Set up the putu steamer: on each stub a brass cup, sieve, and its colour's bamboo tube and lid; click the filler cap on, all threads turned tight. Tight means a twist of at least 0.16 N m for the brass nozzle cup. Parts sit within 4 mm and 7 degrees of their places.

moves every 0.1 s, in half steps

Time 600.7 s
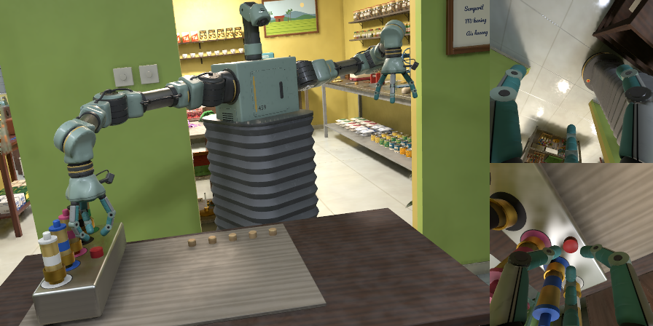C514 R395600521501600500556499417038t500472646i523513646m477512646e397533591 L638558693500600500462500407142t500582647i571459647m429459647e634526759

R509374519i510506501
R518376536
R529384554t500497500
R540406578
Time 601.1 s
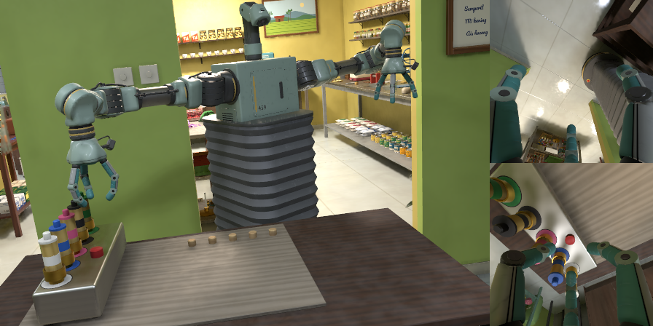C514 R398579528501600499556499417056t500463646i531518646m468518646e393529597 L638558693500600500462500407142t500582647i571459647m429459647e634526759

R549430594501500501500i501501500e457486564
R550454596e463492561
R547470585
R535482565
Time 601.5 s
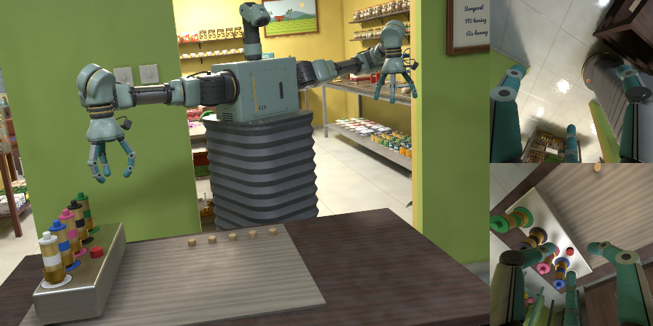C514 R407571543500600499556500417057t500463646i532518646m468518646e386527608 L638558694500600500462500407142t500582647i571459647m429459647e634526758

R524488544
R512494525
R505496513
hold
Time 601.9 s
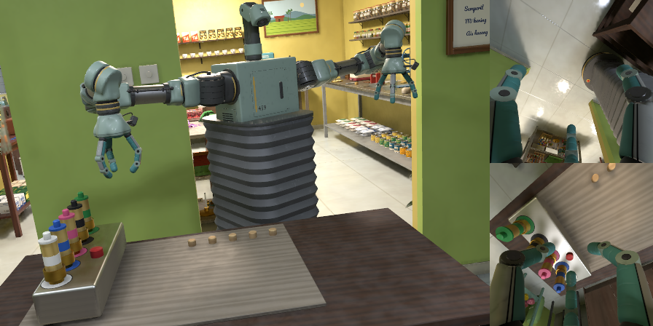C514 R409570547500600500556500417058t500463646i532518646m468518646e384526612 L638558693500600500462500407142t500582647i571459647m429459647e634526758

R500498503
hold
hold
hold
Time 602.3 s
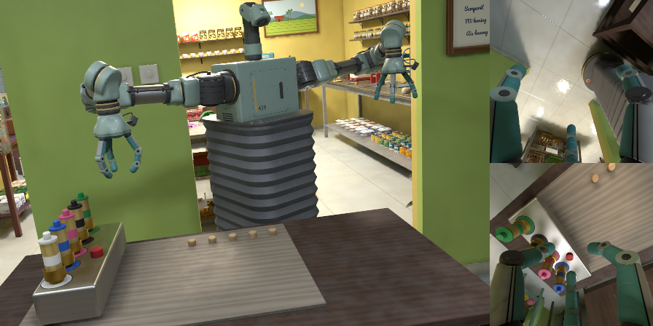C514 R409570547500600500556500417058t500463646i532518646m468518646e384526612 L638558693500600500462500407142t500582647i571459647m429459647e634526758

hold
R499498501
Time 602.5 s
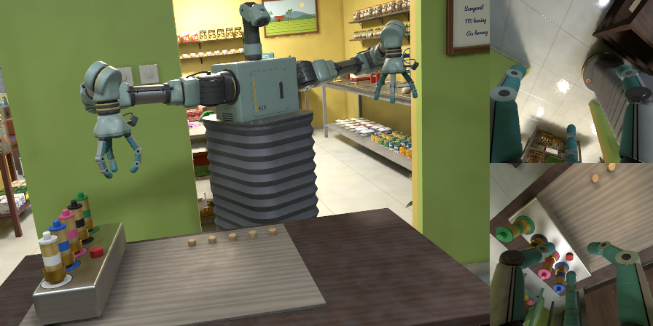C514 R409570547500600500556500417058t500463646i532518646m468518646e384526612 L638558693500600500462500407142t500582647i571459647m429459647e634526758

hold
hold
hold
hold
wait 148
done
